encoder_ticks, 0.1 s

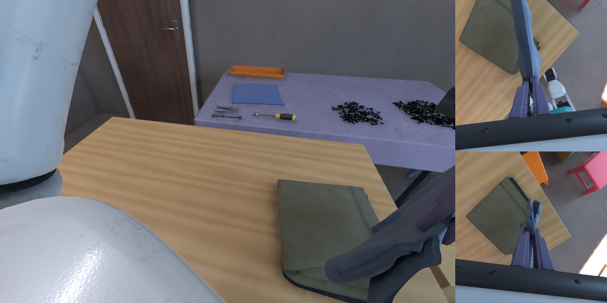R joints 125 4 -122 46 -47 96 48, 563 -90 310, 0 -1 -100, -23 -97 1, 8. L joints 146 -1 -118 84 -29 79 51, 373 -46 311, 0 0 -100, -22 -98 0, 6. Torso joints 312. Base. Head 41 40. Camera 134 56 511, 58 51 -64, 66 -75 0
3466,2093,665,2576,1517,3143,2594,8,3711,2034,703,3001,1715,2948,2623,6,312,0,0,2048,2518,2504

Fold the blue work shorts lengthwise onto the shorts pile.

3470,2100,665,2587,1517,3139,2596,6,3714,2032,704,3000,1716,2949,2627,4,312,4,0,2058,2517,2504
